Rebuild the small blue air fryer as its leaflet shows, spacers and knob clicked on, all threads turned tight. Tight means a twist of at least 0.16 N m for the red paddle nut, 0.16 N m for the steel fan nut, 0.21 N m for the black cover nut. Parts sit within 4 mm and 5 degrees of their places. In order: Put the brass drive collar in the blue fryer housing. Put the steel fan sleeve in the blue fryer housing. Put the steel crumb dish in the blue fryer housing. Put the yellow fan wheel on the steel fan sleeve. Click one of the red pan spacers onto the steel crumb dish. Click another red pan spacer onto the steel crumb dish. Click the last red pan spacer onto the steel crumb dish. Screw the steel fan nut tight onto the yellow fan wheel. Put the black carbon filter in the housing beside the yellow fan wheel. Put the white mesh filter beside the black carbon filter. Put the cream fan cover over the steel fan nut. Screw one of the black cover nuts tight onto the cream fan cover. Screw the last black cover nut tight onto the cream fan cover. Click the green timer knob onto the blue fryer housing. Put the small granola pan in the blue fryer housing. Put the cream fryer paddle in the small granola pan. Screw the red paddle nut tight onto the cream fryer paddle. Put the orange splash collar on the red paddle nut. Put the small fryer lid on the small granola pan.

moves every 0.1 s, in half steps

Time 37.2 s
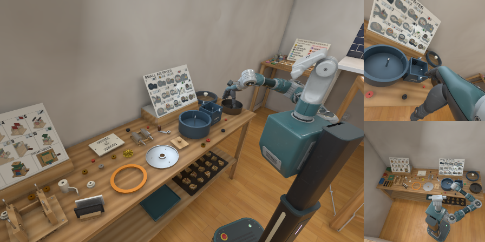C534 R584641516500600499462501593096t515488623i521606624m504606625r487607622l472604602e672611509

R498500496
B503503504
B510510515
B520521531
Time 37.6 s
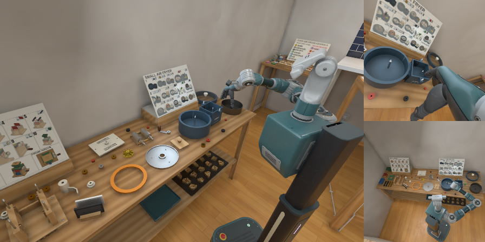C534 R578640516499600499460500592096t515488623i521606624m504606625r487607622l472604602e669611511

B529532546
B536540557
B540545565
B541548568
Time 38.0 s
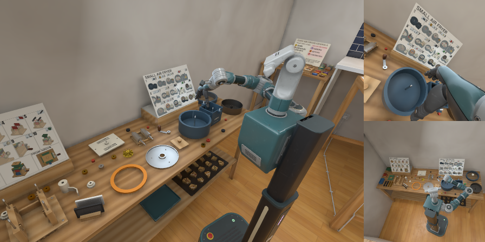C534 R535641513500600499445501583096t515488623i521606624m504606625r487607622l472604602e630612522

R505496496 B540548567
B538544562
B533537554
B526529542
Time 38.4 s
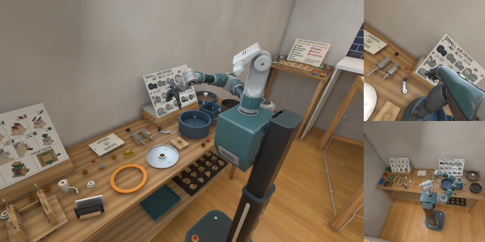C534 R494641501501600499431501572096t515488623i521606624m504606625r487607622l472604602e584611527

B517519528
B507508512
hold
hold
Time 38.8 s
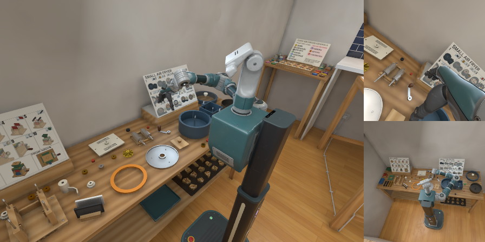C534 R487640497500600499429501570096t515488623i521606624m504606625r487607622l472604602e571611526

hold
hold
hold
hold
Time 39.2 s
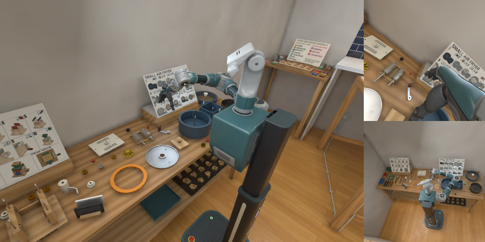C534 R487641498500600499429501570096t515488623i521606624m504606625r487607622l472604602e571611526

hold
hold
hold
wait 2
Ri501500500r500494501l500499500
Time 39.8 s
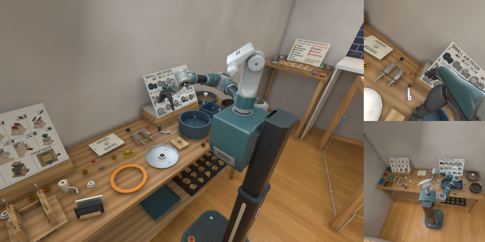C534 R487641498500600499429501570096t515488623i521606624m504606625r487607622l472604602e571611526

Ri502500500m501500500r500467498l502482507
Rm502500500r502438474l505451500
Ri502500500r502444453l507437475
Rr503467451l505454453
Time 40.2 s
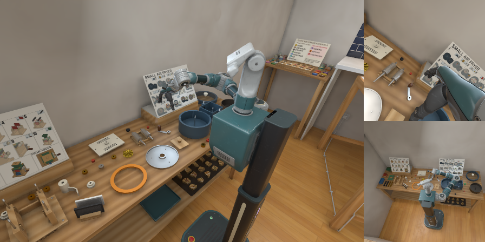C534 R487641498500600499429501570096t515488623i523605624m506606625r490543588l477545593e571611526

Rr502492471l503482460
Rl500499479
Rl501500496
R509502494500496500500t500505501i500492501m500495500r500501496l501501496
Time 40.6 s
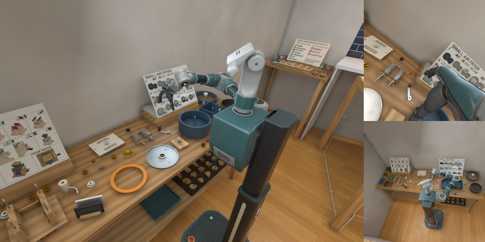C534 R487641498500600499428501570096t515488623i524605624m506606625r490539570l479538562e571611526

R526508489500488500500t500510501i500486501m500489500
R544514486500478500500t500511501i500486501m500488500l500501498
R556518484500470500500t500513500i500489500m500488500
R560520482500466500500t500512500i500489500m500488500
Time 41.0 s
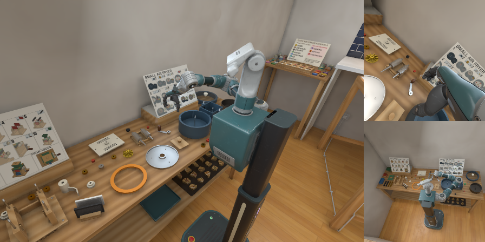C534 R496644495500600499417501556073t515502624i524588626m506592625r490540567l479539560e580614529

R555518482500462500500t500513500i500489500m500488500
R552518483500460500500t500513500i500490500m500488500
R550516484500460500500t500505500i500495500m500495500
R548516485500462500500t500503500i500497500m500495500
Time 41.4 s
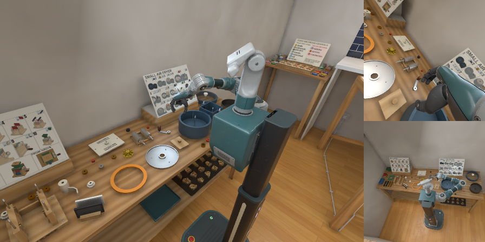C534 R508647492500600500405500531050t515514624i524578626m506580625r490540567l479539560e596617530

R544516486500462500500t500503500m500496500
R542516487500462500500t500503500i500497500m500498500r500500499
R542514487500462500500t501513499i499493499m500494499r500500497l500500498
R542512485500460500500t500501500i500499500m501499500r500500499l501500500
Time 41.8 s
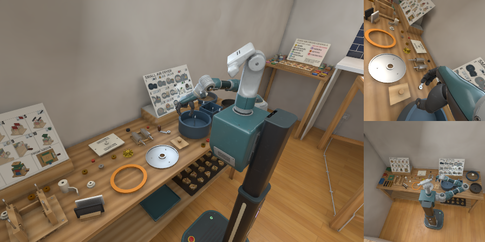C534 R517651490500600500400500503038t516521624i523573625m506575625r490540565l479539559e610620529

R540514486501460497500i500502500r500500501l500500501
R540514486500462500500l500500501
R540514486500462500500m500501500
R532510489500468500500
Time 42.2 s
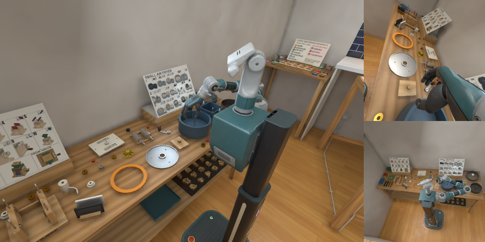C534 R525654488500600500403500475044t515517624i524576625m507576625r490540566l479539560e621620526

R517506493
hold
hold
hold
hold
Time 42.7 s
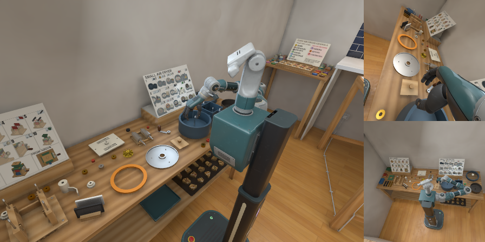C534 R526654487500600500404500472044t515517624i524576625m507576625r490540566l479539560e623621526

hold
R500498496500498500500
hold
R500498496
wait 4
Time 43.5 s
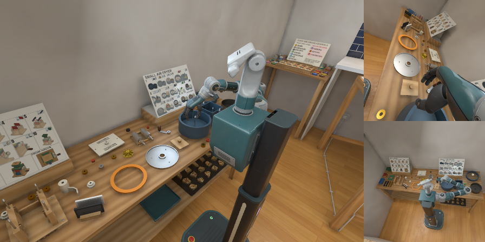C534 R526654487500600500404500471044t515517624i524576625m507576625r490540566l479539560e623621526

Re502500499
R500498496
Re500510500
Re498518501
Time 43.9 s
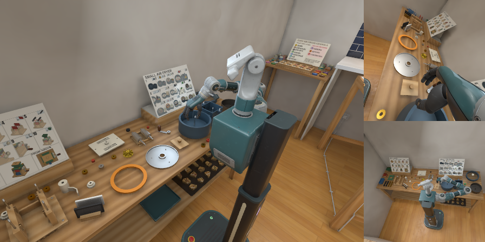C534 R527654487500600500404500471044t515517624i524576625m507576625r490540566l479539560e623621526

hold
Re496518502
Re494526502
Re490532502
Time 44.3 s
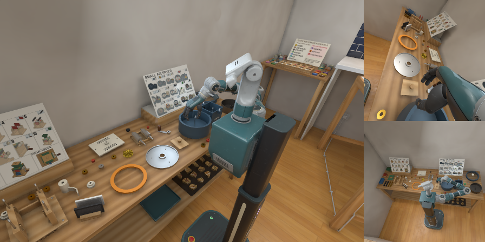C534 R526654487500600500404500471044t515517624i524576625m507576625r490540566l479539560e622626526

Re493528503
Re493526503
Re491528504
R500496496e490528502
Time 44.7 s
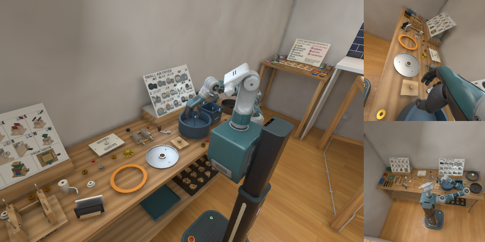C534 R526654487500600500404500471044t515517624i524576625m507576625r490540566l479539560e619632527

Re490526502
Re492524501
Re490526502
Re490526502
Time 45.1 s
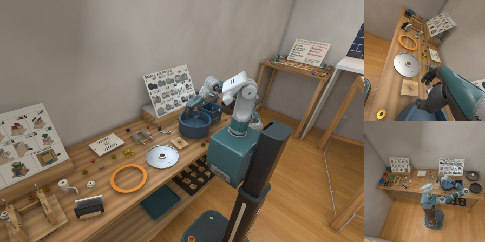C534 R526654487500600500404500471044t515517624i524576625m507576625r490540566l479539560e617637528

Re490524502
R500500496e494520500
Re492524501
R501502497e489526500
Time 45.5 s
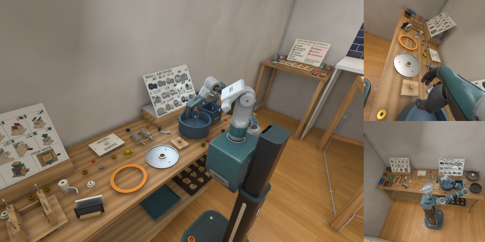C534 R526654487500600500404500471044t515517624i524576625m507576625r490540566l479539560e614641528

Re491518499
Re494514500
Re496510500
hold
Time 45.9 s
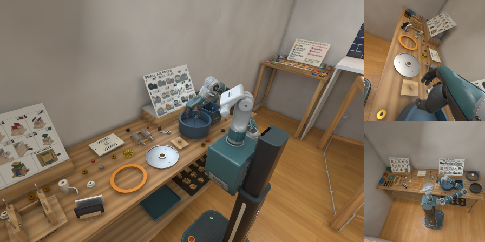C534 R526654487500600500404500471044t515517624i524576625m507576625r490540566l479539560e612645528

hold
hold
hold
R509504494500492500500
R518508491502482499500e491544506
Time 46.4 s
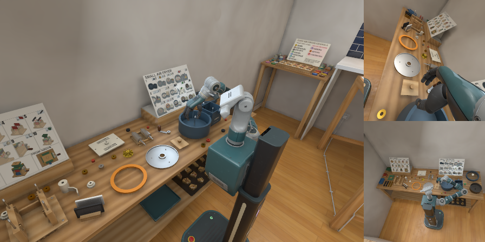C534 R527654487500600500405500469044t515517624i524576625m507576625r490540566l479539560e612645528

R521508489502478499500
R520510490500478500500
R524510490500476500500e354660490
R527516491499474498500e337660471
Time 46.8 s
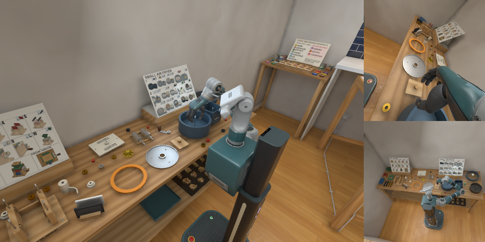C534 R532656485499600501411500454044t515517624i524576625m507576625r490540566l479539560e597667529

R520514492498480496500e388602468
R514506492e456536483
Re490508496
hold
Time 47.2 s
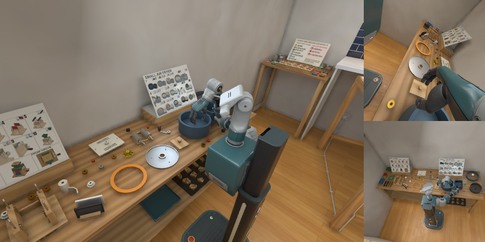C534 R535658484500600500416500446044t515517624i524576625m507576625r490540566l479539560e582679525

hold
hold
hold
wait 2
R500498496
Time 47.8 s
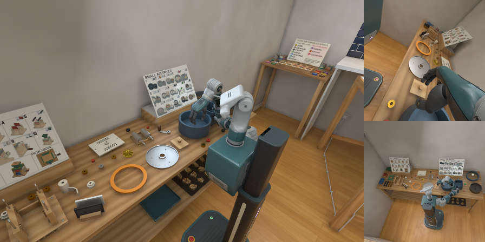C534 R535658484501600500416501446044t515517624i524576625m507576625r490540566l479539560e582679525

Re501502502
Re500502504
R499498498e497502508
Re495502509
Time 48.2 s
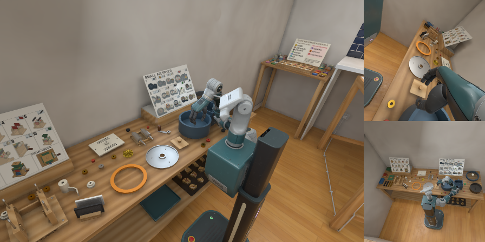C534 R535657484501600500416501446044t515517624i524576625m507576625r490540566l479539560e581679526

Re495502509
R500498496e497502508
Re499502507
Re498502505
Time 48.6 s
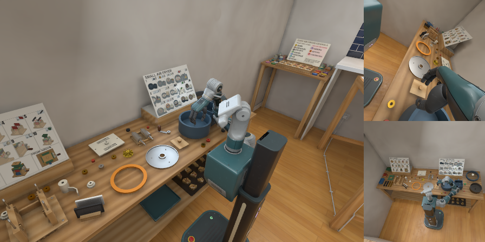C534 R535657484501600500416501446044t515517624i524576625m507576625r490540566l479539560e580679527

Re498504505
Re498504505
R499500498e500506504
Re499504503
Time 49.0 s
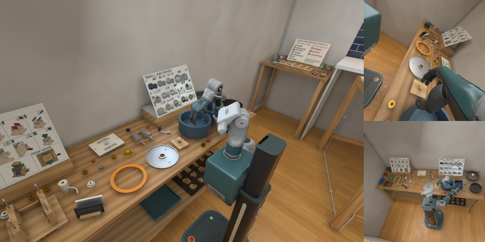C534 R535657484501600500416501446044t515517624i524576625m507576625r490540566l479539560e579679528

hold
hold
R497502499
hold
hold
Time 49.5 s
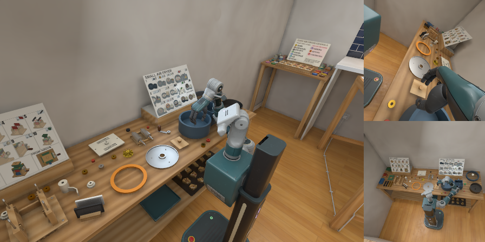C534 R535657484501600500416501446044t515517624i524576625m507576625r490540566l479539560e579679528

R516508496500492500500e526506505
R529512492500484500500e544506508
R526508494e537504507
Re516500502
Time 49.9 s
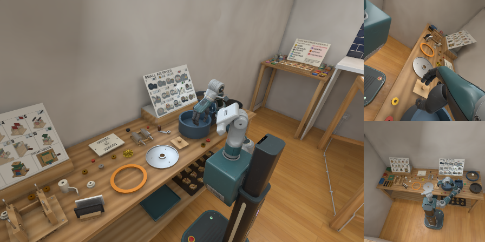C534 R539659484501600500420500440044t515517624i524576625m507576625r490540566l479539560e584679529

R500498494500498500500
hold
hold
R516510491500490500500e485524495
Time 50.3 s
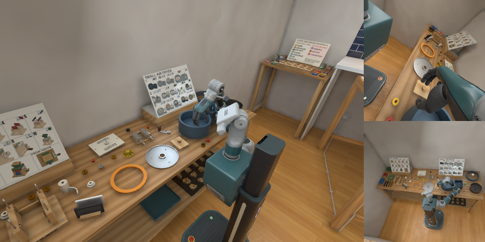C534 R539659483500600500420500440044t515517624i524576625m507576625r490540566l479539560e585679529

R520512490500488500500e481532495
Re490520497
hold
hold
